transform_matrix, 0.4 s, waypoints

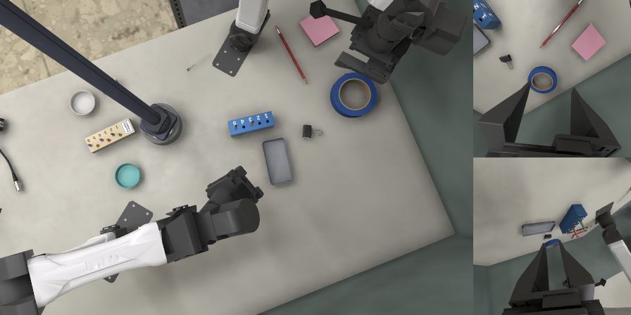R 229 -35 112, 10 70 -71, -92 34 21, 25. L 296 329 175, 3 0 -100, -1 100 0, 75. Camera 235 -52 930, -3 8 -100, 87 50 1
right matrix: -0.384 -0.918 0.097 0.229 -0.631 0.338 0.698 -0.035 -0.673 0.207 -0.710 0.112; gripper: 0.025
left matrix: -0.999 -0.013 0.035 0.296 -0.013 1.000 -0.001 0.329 -0.035 -0.002 -0.999 0.175; gripper: 0.075

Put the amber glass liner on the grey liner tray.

right matrix: -0.060 -0.997 -0.057 0.214 -0.548 -0.015 0.836 0.021 -0.834 0.081 -0.546 0.103
